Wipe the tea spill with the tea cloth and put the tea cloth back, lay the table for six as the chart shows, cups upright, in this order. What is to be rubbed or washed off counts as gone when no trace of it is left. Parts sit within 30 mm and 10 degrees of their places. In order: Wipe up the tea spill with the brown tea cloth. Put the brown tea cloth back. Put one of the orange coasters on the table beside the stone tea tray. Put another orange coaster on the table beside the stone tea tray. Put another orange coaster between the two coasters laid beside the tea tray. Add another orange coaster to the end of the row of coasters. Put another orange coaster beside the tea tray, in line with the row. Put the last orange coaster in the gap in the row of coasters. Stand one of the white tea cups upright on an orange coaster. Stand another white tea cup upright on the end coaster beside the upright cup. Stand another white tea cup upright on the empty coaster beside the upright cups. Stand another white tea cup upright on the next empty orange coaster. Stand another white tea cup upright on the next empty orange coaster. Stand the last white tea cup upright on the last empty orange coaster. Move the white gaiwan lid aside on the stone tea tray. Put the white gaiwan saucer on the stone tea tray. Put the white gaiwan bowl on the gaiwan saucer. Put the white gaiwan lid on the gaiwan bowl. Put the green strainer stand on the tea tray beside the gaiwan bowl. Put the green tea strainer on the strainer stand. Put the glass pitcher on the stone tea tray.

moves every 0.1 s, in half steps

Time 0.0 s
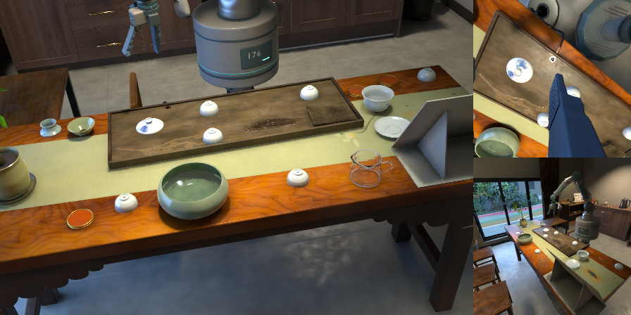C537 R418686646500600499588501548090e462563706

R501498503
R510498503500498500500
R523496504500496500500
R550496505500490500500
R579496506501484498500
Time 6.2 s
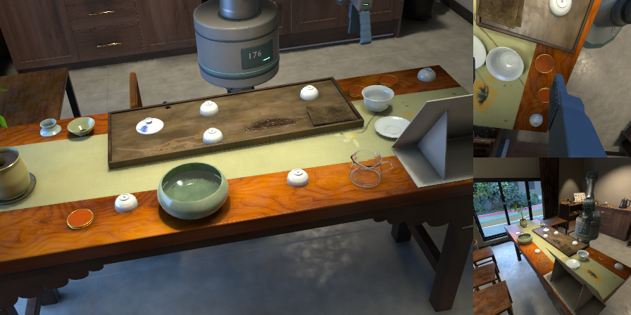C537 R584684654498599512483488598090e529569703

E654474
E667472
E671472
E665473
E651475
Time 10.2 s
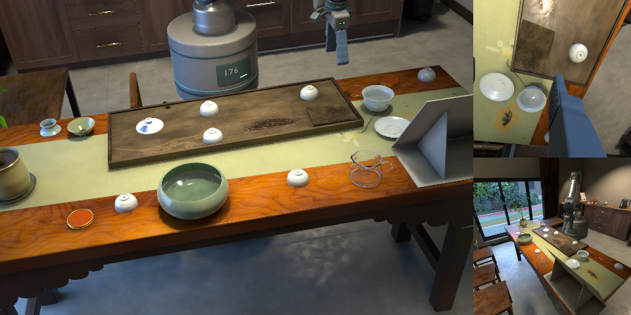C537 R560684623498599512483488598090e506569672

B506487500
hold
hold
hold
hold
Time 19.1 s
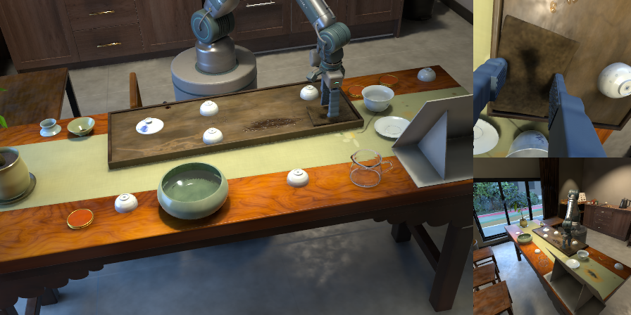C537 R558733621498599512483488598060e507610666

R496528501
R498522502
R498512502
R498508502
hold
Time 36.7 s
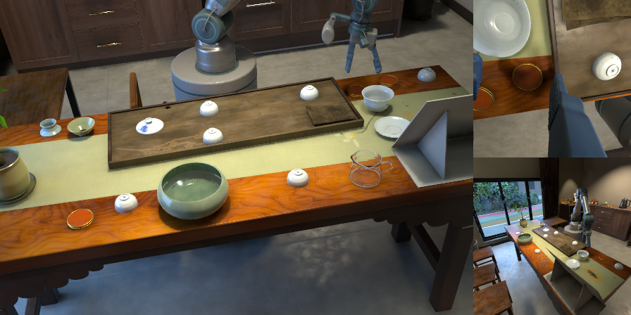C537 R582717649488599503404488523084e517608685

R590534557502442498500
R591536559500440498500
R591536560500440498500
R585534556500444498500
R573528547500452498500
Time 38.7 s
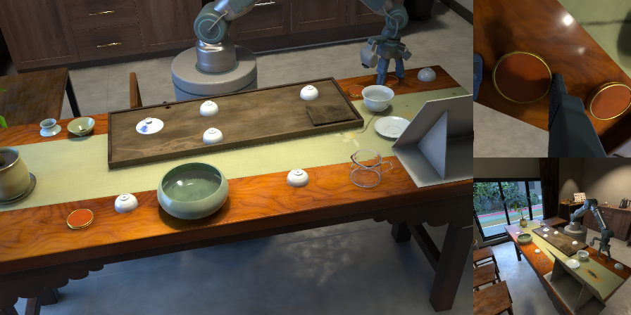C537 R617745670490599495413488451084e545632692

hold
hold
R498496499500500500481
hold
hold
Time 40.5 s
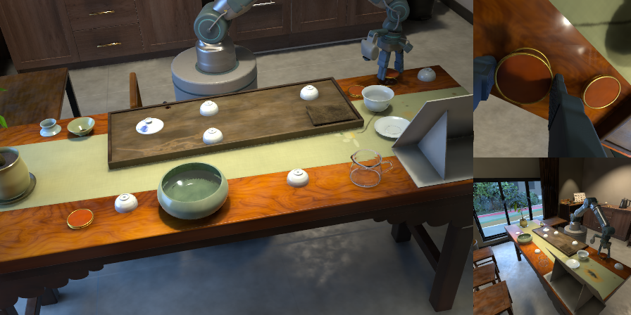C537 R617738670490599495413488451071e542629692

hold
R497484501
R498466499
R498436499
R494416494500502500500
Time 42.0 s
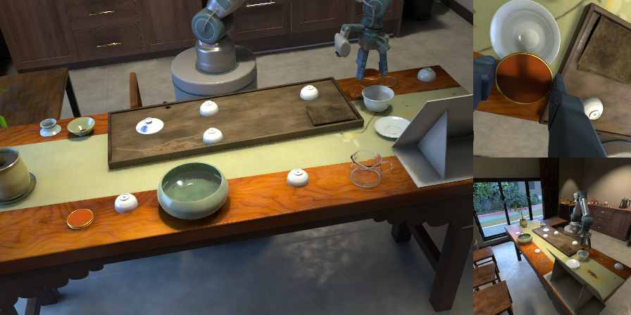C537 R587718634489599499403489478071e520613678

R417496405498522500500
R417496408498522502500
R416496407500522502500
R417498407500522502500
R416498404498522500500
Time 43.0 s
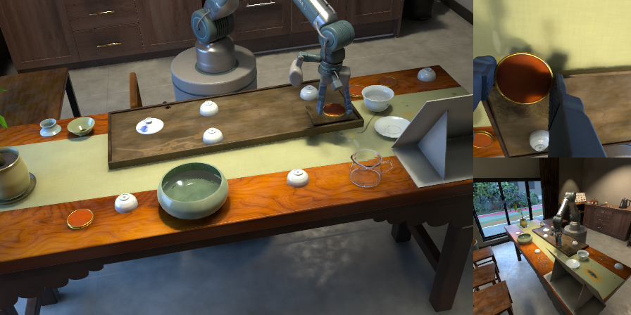C537 R548720589489599503402488515071e504615656

R476576473
R490584490
R496568501
R498544502
R498518502
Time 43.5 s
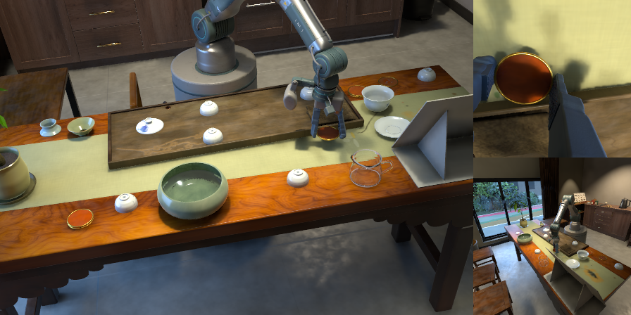C537 R545738585489599502402489518071e507622649

R498504502500502500500
hold
R500496502500500500500
hold
R500502500
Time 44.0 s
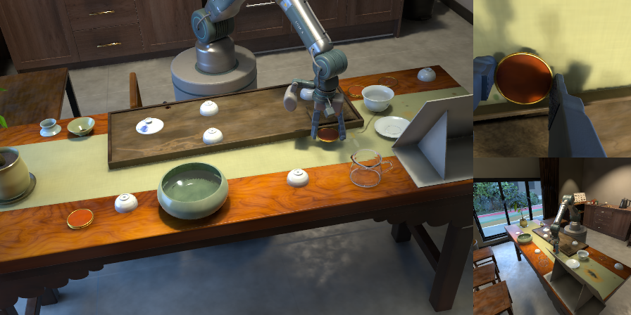C537 R545738585489599502402488519071e507622649

R498506500
R498514502
R498520502
R498524502
R498524500
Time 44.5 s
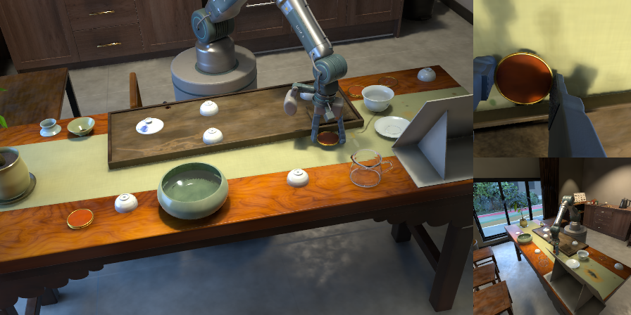C537 R545743585489599503402488519071e508624647

R498516502
R498508502
hold
R498500500
R498500500500500500513
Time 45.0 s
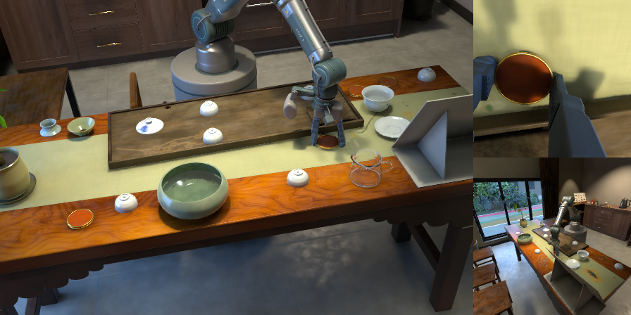C537 R545745585489599502402489519071e508625646

hold
hold
hold
hold
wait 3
R498496502
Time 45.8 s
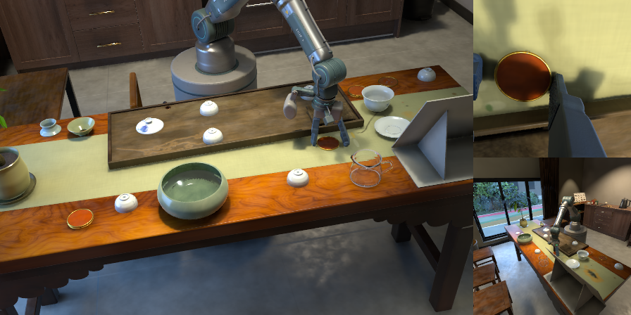C537 R545745585489599502402489519084e508625646

R496490503
R496474503
R496456501
R500436500
R503424504500498500500
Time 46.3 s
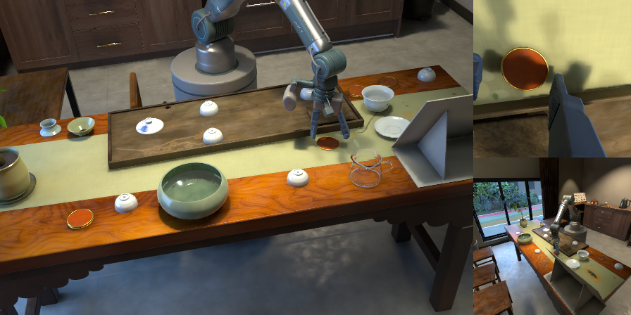C537 R544736585489599502402489519084e506622649

R512422518500492500500
R523432536500484500500
R539454565500472500500
R554474590500460502500
R562488606502452502500
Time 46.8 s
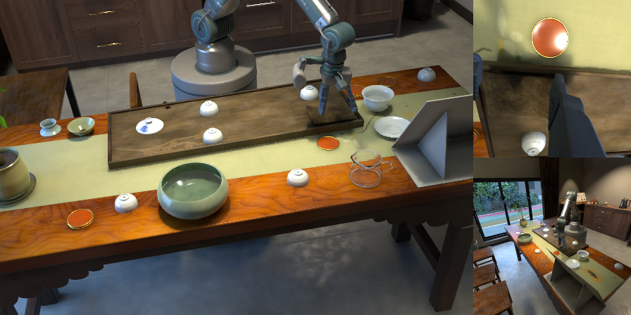C537 R553724600488599499401488496084e506613660

R566494610502450500500
R566498612502450498500
R567498614500450498500
R567498613501450498500
R567498612500450500500
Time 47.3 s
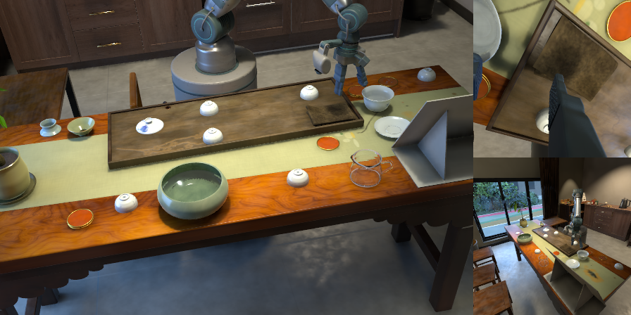C537 R571724628490599494412488454084e512608675

R566498609503452499500
R562500604503454499500
R553510591503460500500
R542522574501468498500
R526530545501480499500
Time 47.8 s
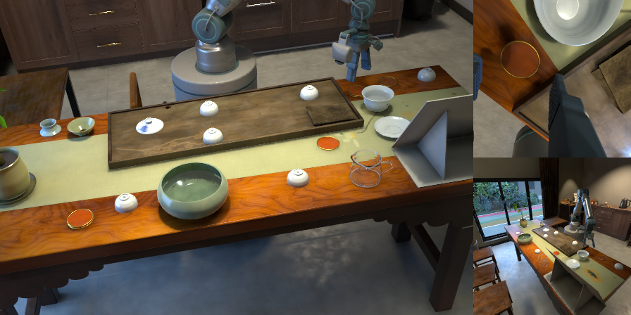C537 R585727650492599491433488427084e518609686

R512526522501490499500
R501514507
hold
hold
hold
hold
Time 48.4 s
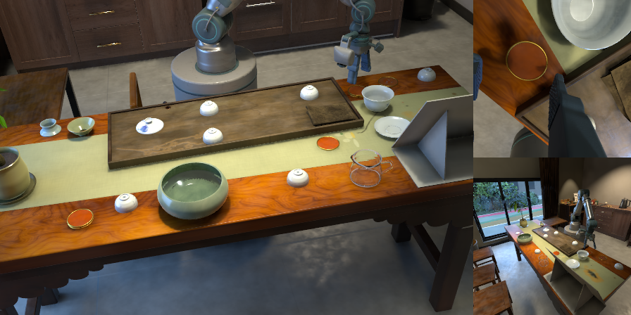C537 R586730652492599492435488425084e521610687

R503508497
R505520496
R505542496
R502556496
R499558498
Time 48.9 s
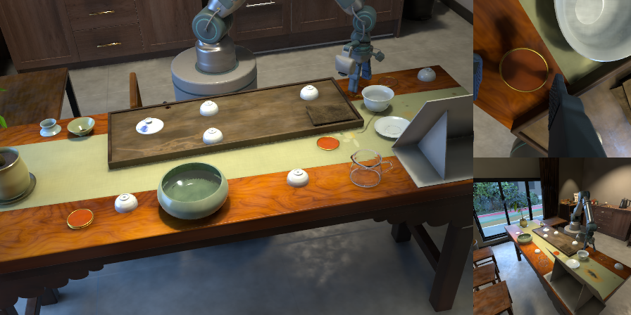C537 R587738651492599492435488425084e525614685

R498546501
R498526504
R501512504
R500502503
hold
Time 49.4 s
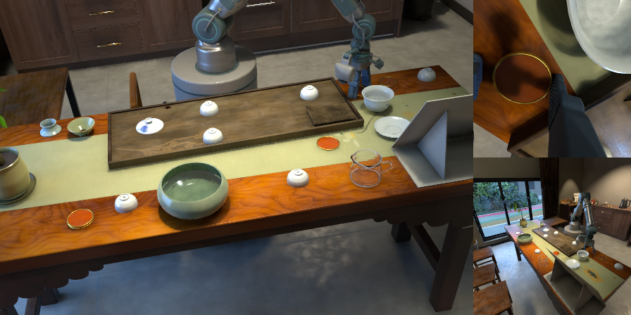C537 R587745651492599492435488425084e528617684

hold
hold
R500498500500500500481
hold
hold
R496496501
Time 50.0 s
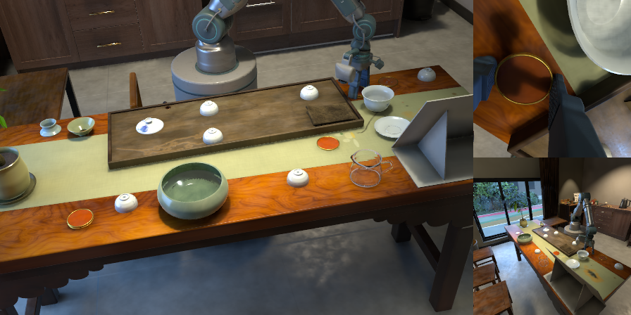C537 R587745651492599492435488425071e529617684

hold
hold
R498494501
R500490500
R500480500
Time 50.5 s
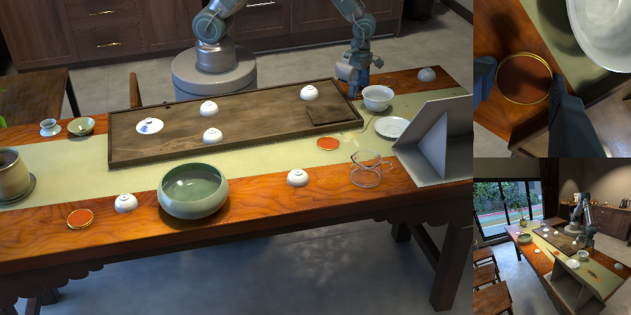C537 R587744651492599492435488425071e528617684

R497466500
R496462501
R497468500
R498480501
hold
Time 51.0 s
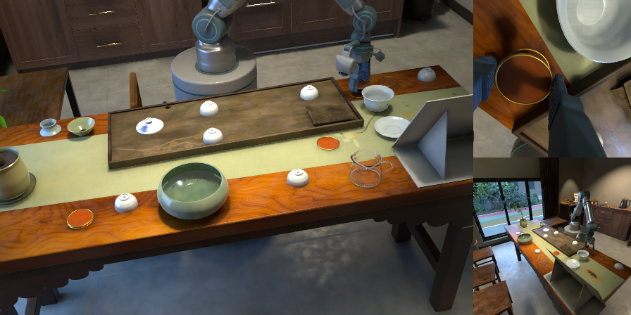C537 R587738651492599492435488425071e525614685

hold
R497496500
hold
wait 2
R498482501
R497466500
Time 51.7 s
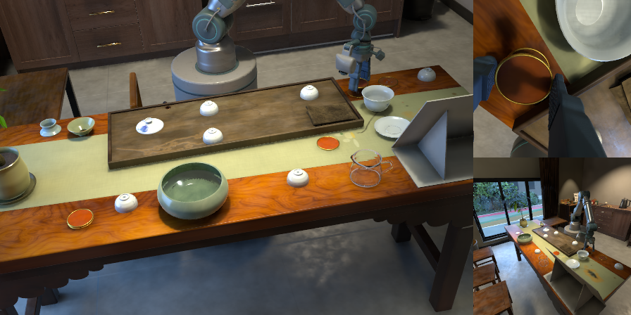C537 R587736651492599492435488425071e525613685

R485446495499502498500
R466440485500506500500
R435448471500514500500
R410466459501520501500
R392484453500524500500
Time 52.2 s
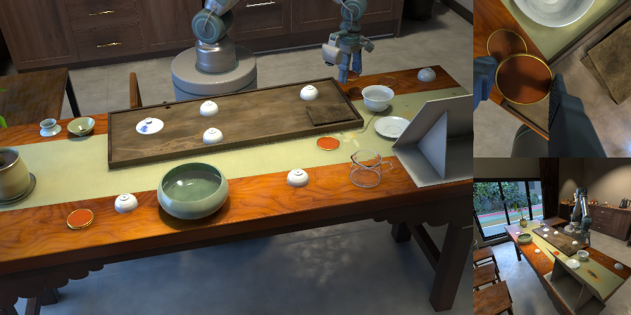C537 R573725645492599493427489432071e513606685

R386494450500524500500
R383498448499524501500
R380496447500526503500
R380496446499526502500
R382496445499526502500
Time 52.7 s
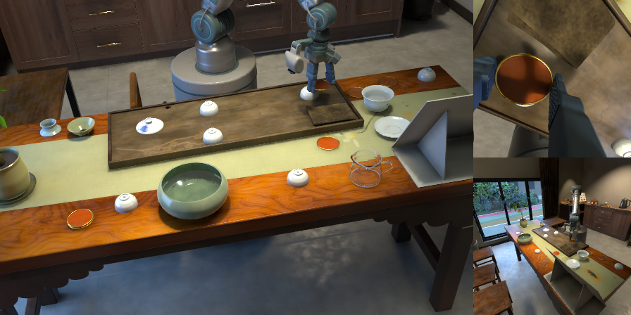C537 R544725632491599495414490450071e498599682

R387498439499526502500
R393498428499526502500
R403498417499526502500
R412498408499524502500
R418498401499524502500
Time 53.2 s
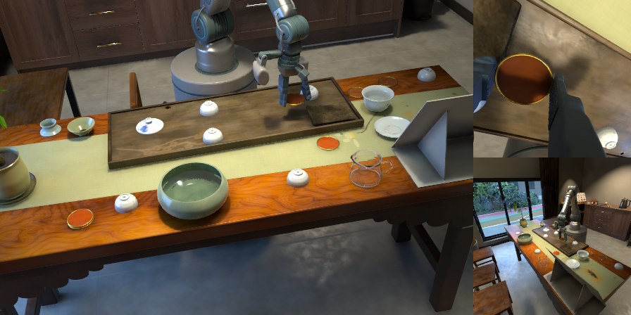C537 R522725615490599498406490468071e488599675

R419498398499526504500
R420498399497526503500
R422500400498526501500
R422500399498524502500
R424504401498524502500
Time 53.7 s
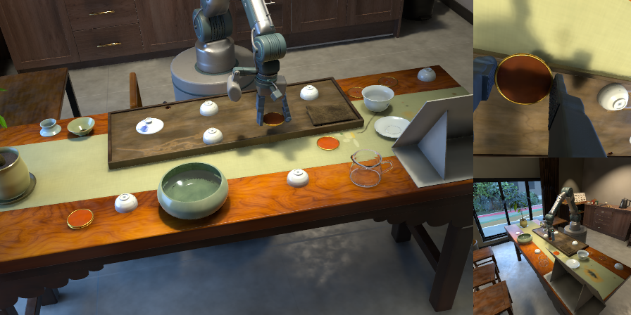C537 R500725587489599500401489492071e483604660

R437524417498520502500
R452546439498516502500
R473570465
R488582484498504500500
R498572496
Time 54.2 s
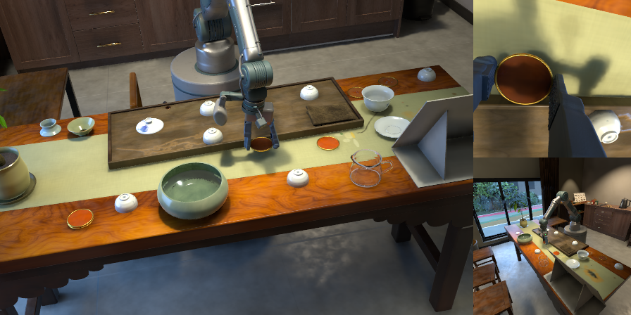C537 R491740576489599501401489502071e481614646

R502550500
R502524502
R502510504
R500500502
R500500502500500500513
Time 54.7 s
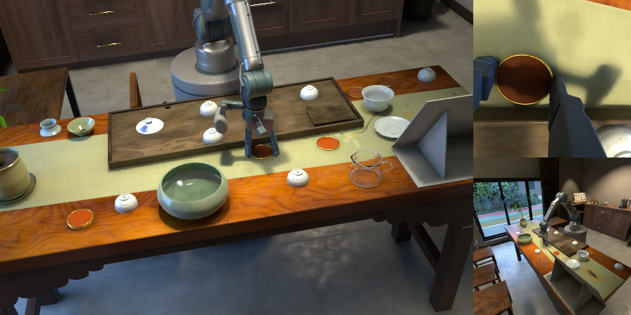C537 R491745576489599501401489502071e482617642

hold
hold
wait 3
R500496502
R498490502
R498474502
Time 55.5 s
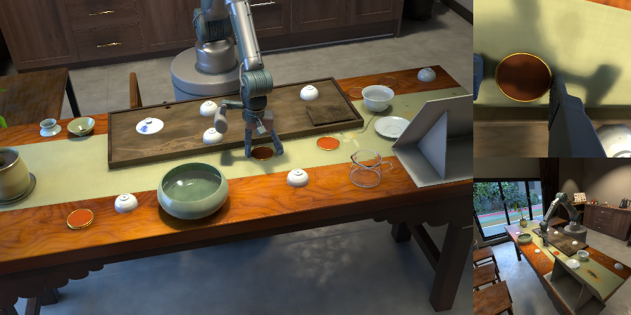C537 R491745576489599501401489502084e481617643

R498456502
R500434502
R504422506
R518422520500496502500
R534434538502492502500
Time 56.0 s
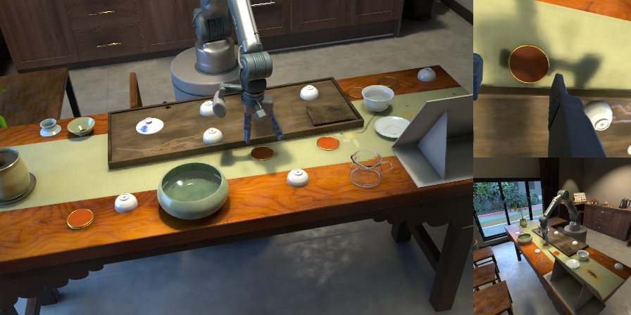C537 R492730577489599500401489501084e480610650

R554456562504490502500
R571476581504488502500
R583490595504484502500
R587496599506482502500
R588498600506482502500
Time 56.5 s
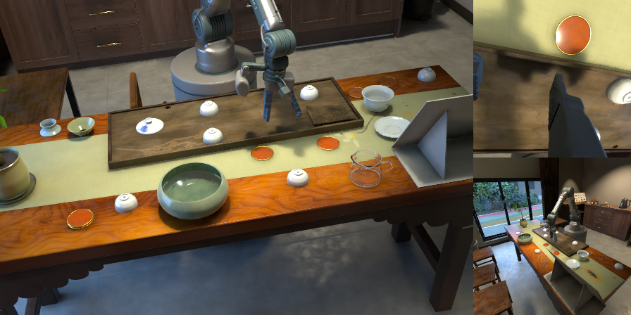C537 R508724594487599501401487490084e486603663

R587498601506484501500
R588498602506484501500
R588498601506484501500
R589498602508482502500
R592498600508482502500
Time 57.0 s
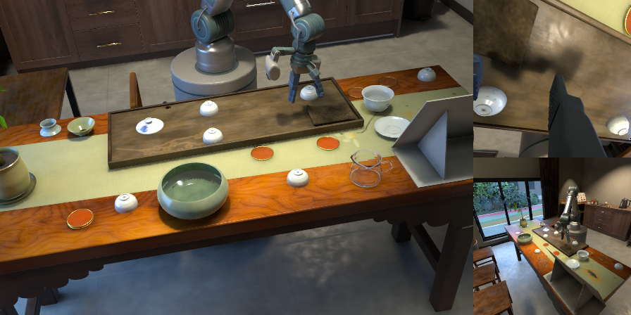C537 R532724621483599503405485474084e495601674

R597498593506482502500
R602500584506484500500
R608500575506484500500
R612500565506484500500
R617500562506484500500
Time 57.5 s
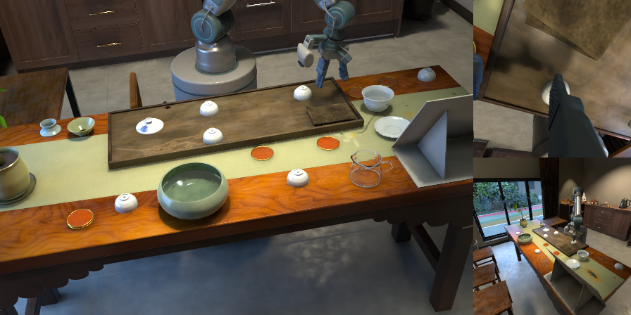C537 R558724641480598504410484459084e508604681

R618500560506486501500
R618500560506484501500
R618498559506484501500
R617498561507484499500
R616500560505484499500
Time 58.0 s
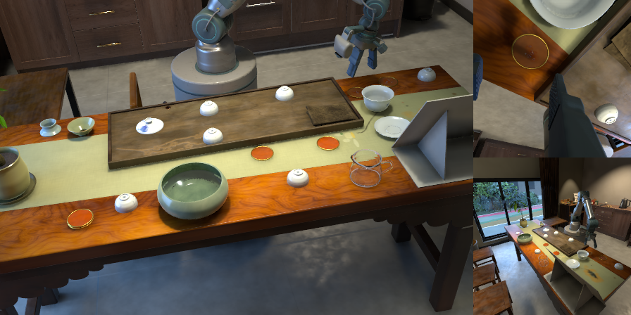C537 R588724656477597506417484446084e526615684

R614502559504484500500
R613504558504486501500
R597514550504488501500
R573526539506490499500
R541530522
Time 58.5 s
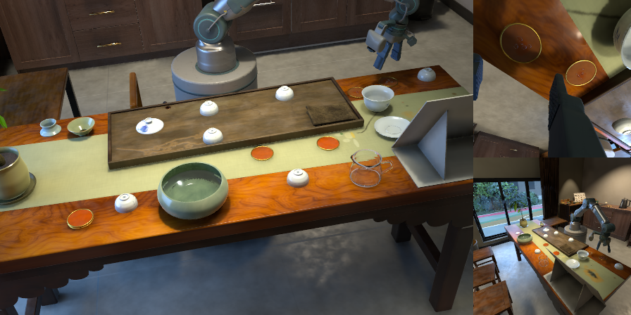C537 R613727669475597507425485436084e544631689

R518526509501498498500
R503514503
hold
hold
hold
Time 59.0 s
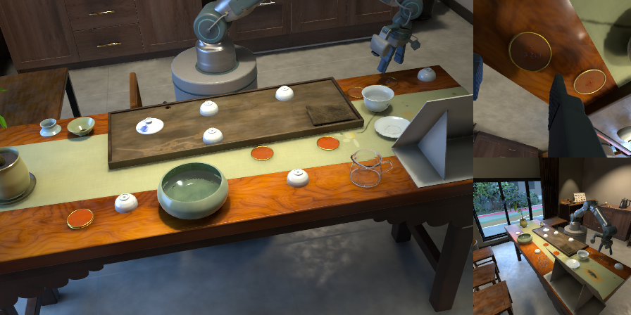C537 R616731670475597507425486435084e546635689

R497508500
R494522501
R490544502
R487558503
R492556504
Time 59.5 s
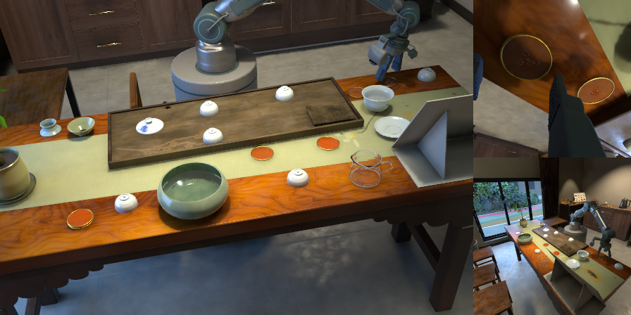C537 R615740671475597507425486435084e547637688

R496542505
R497524503
R499512502
hold
hold
R499502502500500500484
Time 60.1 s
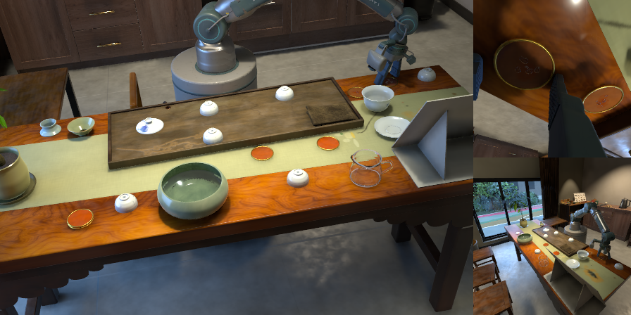C537 R615745671475597507425485435084e549640688

hold
hold
hold
hold
hold
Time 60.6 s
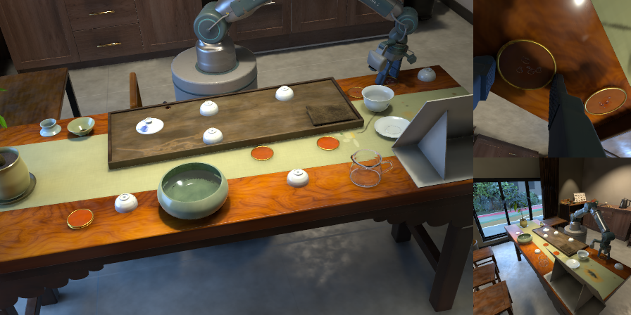C537 R616745672477597508425488435072e549639688

R491502495497500503500
hold
R494500498
R494496498
R494484498
R496468499
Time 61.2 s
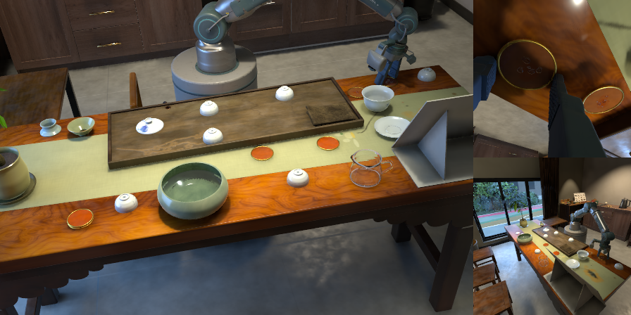C537 R615744671476597507425486435071e549639688

R499460502
R499466502
R497478500
hold
hold
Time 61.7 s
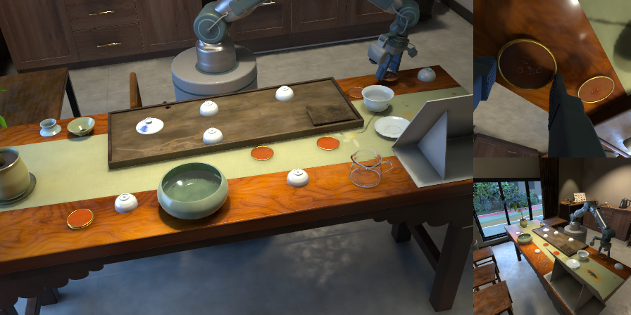C537 R615738671476597507425486435071e547636689

hold
R499484502
R499466502
R497436500
R493416496500504500500
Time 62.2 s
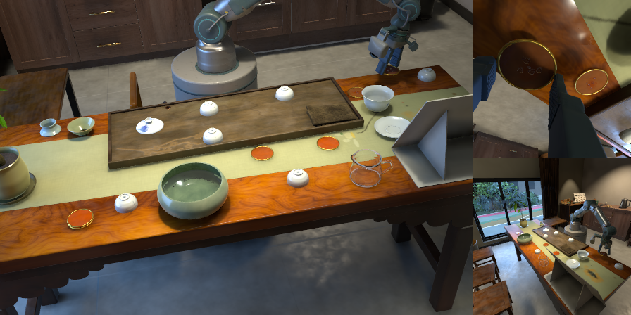C537 R615730671476597507425486435071e546634689

R483412486500514500500
R472428475502526501500
R459456459502540501500
R448478448500550500500
R441494443500556500500
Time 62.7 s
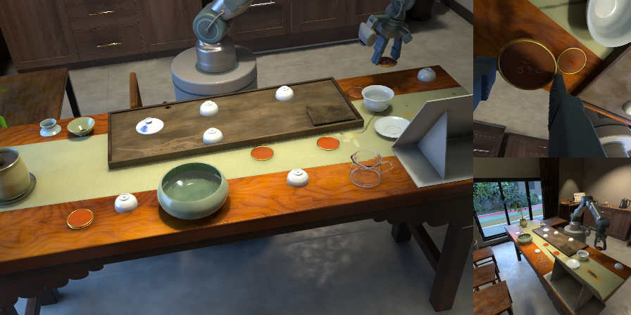C537 R607718663479597513411486457071e537625685

R439496440500558500500
R440496440500558500500
R440496439500558502500
R441496441498558502500
R441496439498558500500
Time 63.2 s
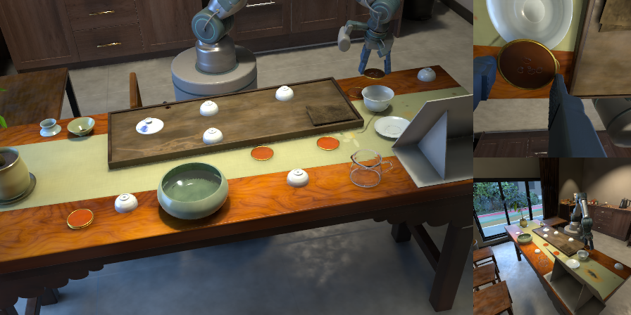C537 R593718648488597522401486506071e525617676

R438496439500560500500
R439496437500560500500
R441496437500560500500
R441496439498558501500
R440496438498558501500
